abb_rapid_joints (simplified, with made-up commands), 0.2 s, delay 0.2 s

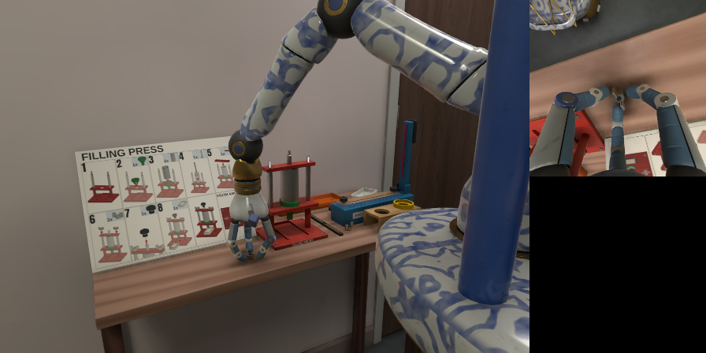R joints -41 50 8 98 -12 33 -1, 391 353 738, 0 -1 -100, 55 84 0, 29, tips 0 -23 146, 20 11 147, -19 11 147. Torso joints 494. Base. Camera -376 473 1137, 94 -19 -27, -21 -98 -3
MoveAbsJ [-41.0,50.2,7.9,97.8,-11.6,33.0,-0.7], v10, fine, tool0;
g_MoveTo 29.4;
Set_thumb [0.0,-23.0,146.4];
Set_index [19.8,11.3,146.7];
Set_middle [-19.3,11.2,146.6];
Set_torso [494.3];
Set_base [0.0,0.0,0.0];

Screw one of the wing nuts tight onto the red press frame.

MoveAbsJ [-41.1,50.6,7.8,97.7,-11.7,32.5,-0.7], v10, fine, tool0;
g_MoveTo 20.6;
Set_thumb [0.0,-18.9,146.3];
Set_index [15.8,8.7,146.3];
Set_middle [-15.3,8.8,146.4];
Set_base [-0.1,0.0,0.0];
